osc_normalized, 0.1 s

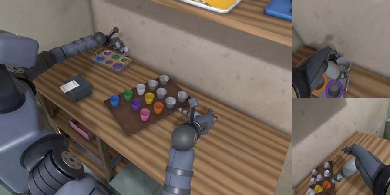R 575 -253 267, 45 76 -47, 81 -57 -14, 96, tips 15 -12 123, 21 106 124, 4 106 125, -13 107 122, -28 104 102. L 723 459 106, 51 -36 -79, -57 -82 0, 31, tips 15 -15 125, 15 -79 126, 6 -44 72, -10 -40 64, -22 -39 58. Base. Camera 92 -531 863, 45 53 -71, 78 -62 3

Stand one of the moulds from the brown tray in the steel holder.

[0.000, 0.000, 0.000, 0.000, 0.000, 0.000, -1.00, 0.000, 0.000, 0.000, 0.000, 0.000, 0.000, 0.000, 0.000, 0.000, 0.000, 0.000, 0.000, 0.000, 0.000, 0.000, -0.004, 0.017, -0.014, 0.000, 0.000, 0.000, 0.40, 0.000, 0.000, 0.000, 0.000, 0.000, 0.000, 0.000, 0.000, 0.000, 0.000, 0.000, 0.000, 0.000, 0.000, 0.000, 0.000, 0.000, 0.000]
